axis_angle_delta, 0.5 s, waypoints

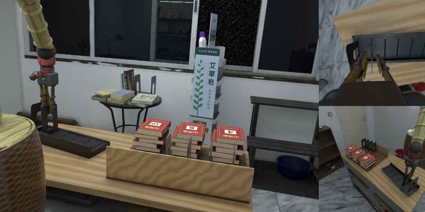R 670 144 159, 1 1 -100, -30 -95 -1, 28. Base. Camera -595 -602 588, 95 15 -27, 17 -98 5

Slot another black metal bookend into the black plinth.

position: -0.7 -1.4 3.3; rotation: -0.11 0.00 0.99 0.5
base: 0.0 0.0 0.0
